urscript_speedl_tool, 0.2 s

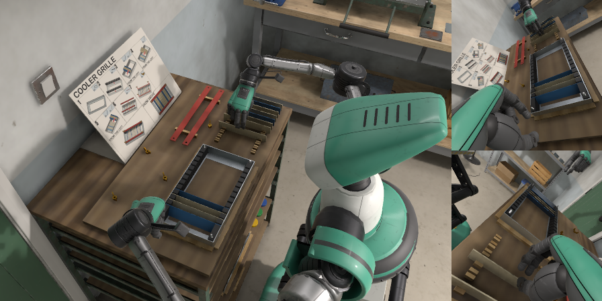R 71 1004 1006, -4 100 -8, -39 -9 -91, 8, tips 15 36 124, 24 58 125, 6 58 125, -10 40 66, -22 39 60. L -156 880 512, 2 100 5, -8 6 -100, 12, tips 15 -28 124, 15 -66 126, 7 -44 74, -10 -40 66, -21 -39 60. Base. Camera 1080, 1 75 66, 100 -1 0

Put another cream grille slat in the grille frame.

speedl(in_tool([-0.001, -0.003, 0.024, 0.00, 0.00, 0.00]), a=5) # right
rq_move(235) # right
set_thumb([0.000, 0.000, 0.000]) # right
set_index([0.000, 0.000, 0.000]) # right
set_middle([0.000, 0.000, 0.000]) # right
set_ring([0.000, 0.000, 0.000]) # right
set_little([0.000, 0.000, 0.000]) # right
speedl(in_tool([0.000, 0.000, 0.000, 0.00, 0.00, 0.00]), a=5) # left
rq_move(222) # left
set_thumb([0.000, 0.000, 0.000]) # left
set_index([0.000, 0.000, 0.000]) # left
set_middle([0.000, 0.000, 0.000]) # left
set_ring([0.000, 0.000, 0.000]) # left
set_little([0.000, 0.000, 0.000]) # left
set_base([0.000, 0.000, 0.00])
